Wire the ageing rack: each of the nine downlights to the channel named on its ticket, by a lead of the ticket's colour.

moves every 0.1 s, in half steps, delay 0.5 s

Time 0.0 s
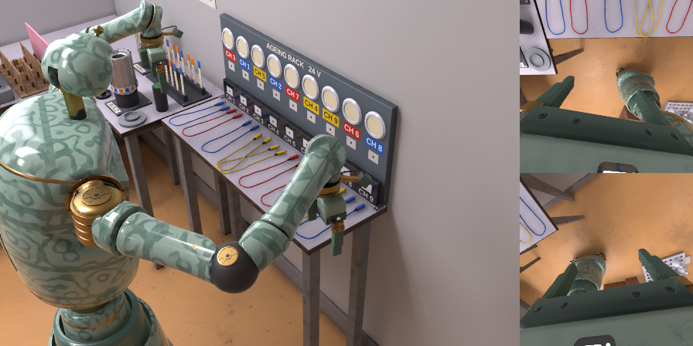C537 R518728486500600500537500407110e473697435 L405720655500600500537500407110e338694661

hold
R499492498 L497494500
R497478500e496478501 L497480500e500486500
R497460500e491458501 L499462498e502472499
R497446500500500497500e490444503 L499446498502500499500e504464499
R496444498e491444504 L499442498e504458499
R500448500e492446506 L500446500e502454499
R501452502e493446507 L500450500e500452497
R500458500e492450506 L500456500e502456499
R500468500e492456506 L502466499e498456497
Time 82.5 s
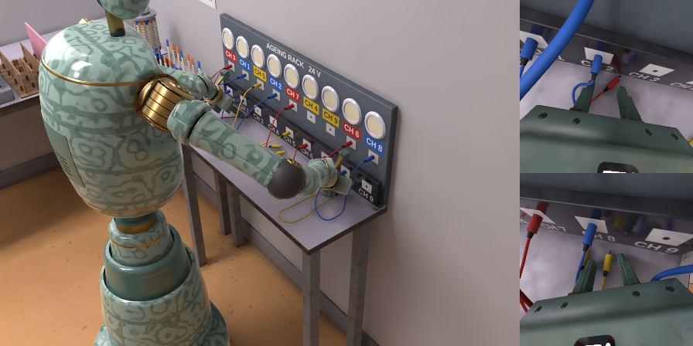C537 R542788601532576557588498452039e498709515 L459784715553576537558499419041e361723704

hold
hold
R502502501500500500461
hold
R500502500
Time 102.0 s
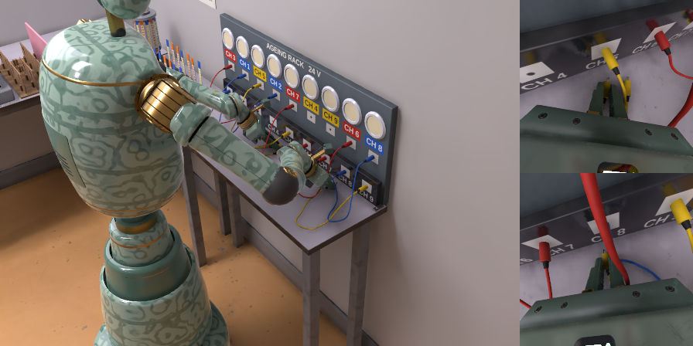C537 R535788608556575535554500416011e494720522 L493789664566576501503499400011e392730690

R465410529500498500500 L466458503500478500500
R472408539 L476450510500478500500e488500504
R476410544 L484450518500480500500
R480416549 L491460530500480500500
R490430552500498500500 L495474538500478500500
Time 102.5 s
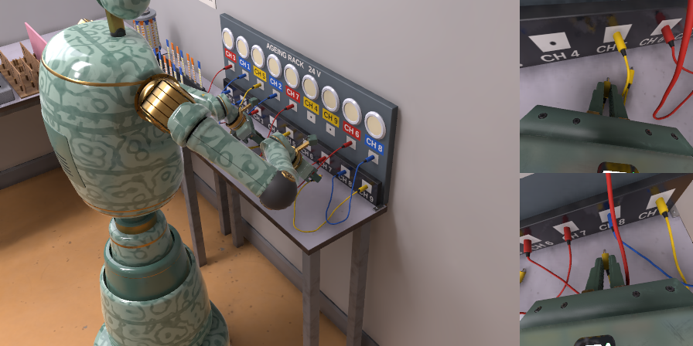C537 R523775605555575536555500417011e493717515 L484786664564576510517499401011e385733690

R520468551 L496498547500478500500
R550506548500498500500 L500516552500478500500
R554516541e510498531 L511520547500476500500
R544508531501498498500e510494524 L523514533500474500500
R529504518 L522506521502480501500
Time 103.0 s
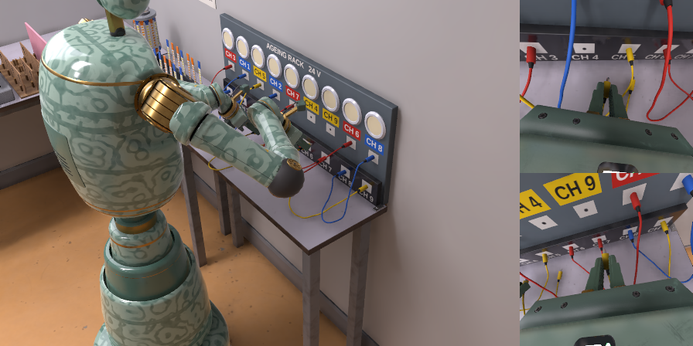C537 R516751617555575537556500417011e499715525 L479774670561576523537499407011e381734691

R516502509500498500500 L515502510502488501500
L507500505501494498500
hold
R500500500
R500500500 L498498499
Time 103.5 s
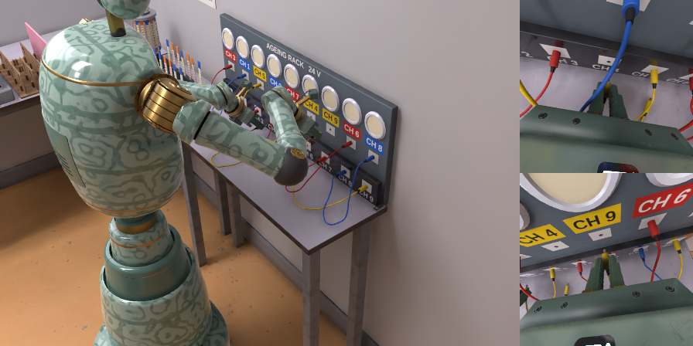C537 R527753626554575537557500418011e501714534 L482778681555576535555499417011e385736688

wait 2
R507498505 L507498505499500502500
R515500510 L515498510498500503500
R518500513 L518498513
R514500512500498500500 L515498513499500502500e517488504
R512498511 L515498510e514488505
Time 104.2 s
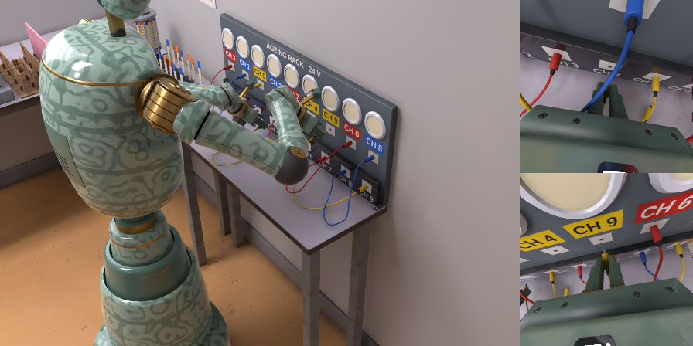C537 R528753627554575538558500418011e501714534 L483778681554576537558499418011e386736687

R513498509 L515498510
R513500509 L515500510
R516500512 L516500512
R520500514 L520500514
R521500515 L521500515
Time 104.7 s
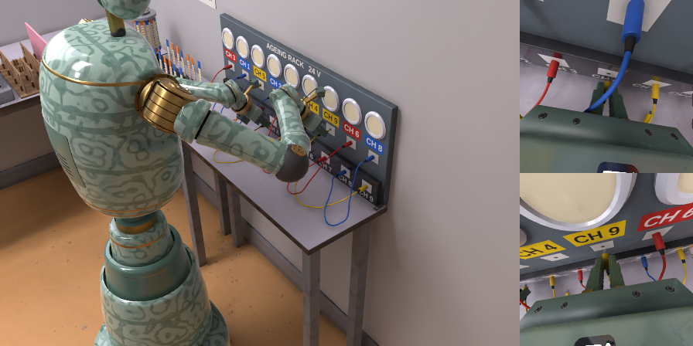C537 R531753629554575538558499419011e501714536 L486778684553577536558499418011e389734687

R522500513 L521500515
hold
R507500505 L508500506
R502500501 L500500500
R500500500
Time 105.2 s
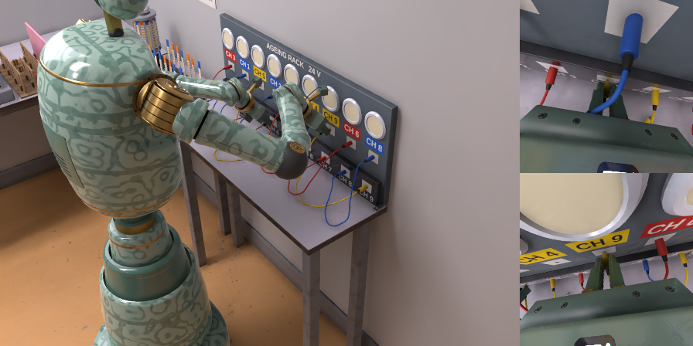C537 R533753631553576537558499419011e502713539 L488778685552578536558499418011e391733687

hold
hold
hold
R502500501500500500516 L500500500500500500517
hold
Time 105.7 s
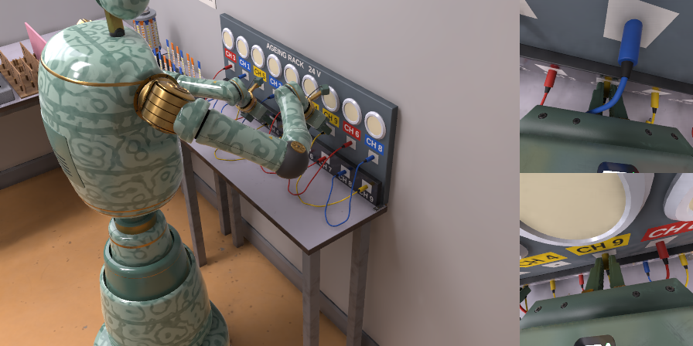C537 R534753631553576538558499419011e502713538 L489778686552577536558499418011e391733687

R500500500
L500498500
R497496498500502500500 L498498499
R490488493500506500500 L493492495
R480478486500508500500 L487486491
